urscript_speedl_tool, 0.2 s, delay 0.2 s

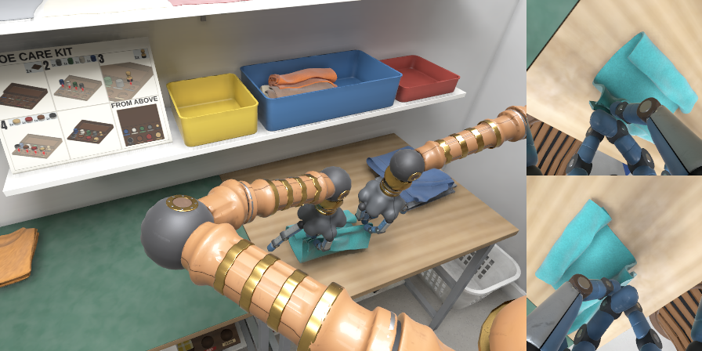R 328 791 734, -13 97 22, 32 25 -92, 0, tips 0 -1 173, 139 0 161, 0 17 178, 22 0 137. L 160 792 672, -3 97 25, -31 -25 92, 3, tips 0 5 176, 140 0 161, 0 -17 178, 23 0 138. Base. Camera 920, 0 64 77, 100 -1 0

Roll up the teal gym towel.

speedl(in_tool([0.001, -0.078, -0.035, 0.16, 0.00, -0.01]), a=5) # right
rq_move(255) # right
set_thumb([0.000, 0.000, 0.000]) # right
set_index([0.000, 0.000, 0.000]) # right
set_middle([0.000, -0.014, -0.007]) # right
set_ring([0.000, 0.000, 0.000]) # right
speedl(in_tool([-0.006, 0.080, -0.033, -0.22, -0.02, 0.00]), a=5) # left
rq_move(255) # left
set_thumb([0.000, 0.000, 0.000]) # left
set_index([0.000, 0.000, 0.000]) # left
set_middle([0.000, 0.000, 0.000]) # left
set_ring([0.000, 0.000, 0.000]) # left
set_base([0.000, 0.000, 0.00])
